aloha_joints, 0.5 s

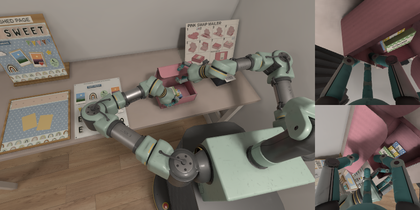R joints 101 19 -90 116 -143 80 67, 518 74 184, 56 43 -71, -75 -11 -65, 40, tips 0 -32 146, 22 13 147, -23 13 147. L joints 84 53 -90 122 -103 63 57, 434 111 55, 8 -57 -82, 99 14 0, 0, tips 0 11 145, 4 -2 146, -5 -2 145. Torso joints 263. Base. Camera -29 343 822, 51 -15 -85, -18 -98 7
[1.471, 0.929, -1.571, 2.124, -1.806, 1.104, 0.988, 0.00, 0.000, 0.011, 0.145, 0.004, -0.002, 0.146, -0.005, -0.002, 0.145, 1.759, 0.334, -1.569, 2.033, -2.500, 1.405, 1.166, 0.28, 0.000, -0.032, 0.146, 0.022, 0.013, 0.147, -0.023, 0.013, 0.147, 0.263, 0.000, 0.000, 0.000]

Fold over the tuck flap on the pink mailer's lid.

[1.471, 0.929, -1.571, 2.123, -1.805, 1.104, 0.987, 0.18, 0.000, -0.009, 0.133, -0.022, 0.013, 0.124, 0.020, 0.012, 0.124, 1.701, 0.322, -1.586, 1.951, -2.490, 1.352, 1.121, 0.33, 0.000, -0.034, 0.146, 0.029, 0.017, 0.147, -0.029, 0.017, 0.147, 0.263, 0.000, 0.000, 0.000]
